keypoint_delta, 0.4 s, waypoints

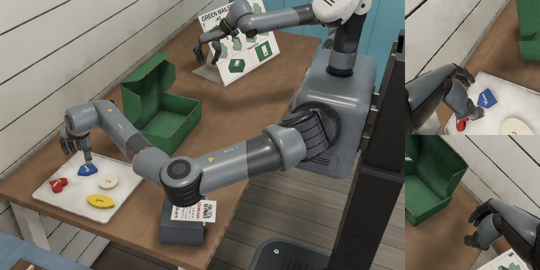R 22 726 1437, -6 100 1, -97 -6 23, 31, tips 17 23 123, 26 70 124, 6 71 125, -15 71 121. L -364 826 1002, 1 100 -1, 61 -1 -79, 65, tips 17 -6 123, 27 -87 124, 6 -88 124, -16 -87 121. Base. Camera 1682, 0 60 80, 100 -1 0

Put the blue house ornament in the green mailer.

R500500500504500499496500501t499501500i500500500m500500500r500500500 L507556505507501501492500500t500500500i500500500m500500500r500500500 B500500500
